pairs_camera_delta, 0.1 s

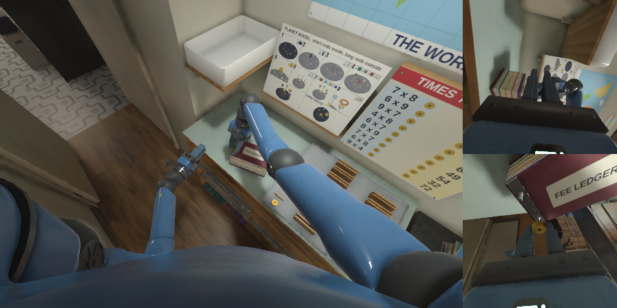R 13 -29 867, -26 76 60, 78 54 -33, 27. L -133 -25 858, 56 -70 43, -1 -53 -85, 13. Base. Camera 857, 0 -52 -85

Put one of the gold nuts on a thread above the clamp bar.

R: position x=+0 y=+3 z=+5 rotation rx=+0.1 ry=+0.0 rz=+0.0 grip=-27 | L: position x=+0 y=+0 z=+0 | base forward=+0 left=+0 turn_left=+0.0
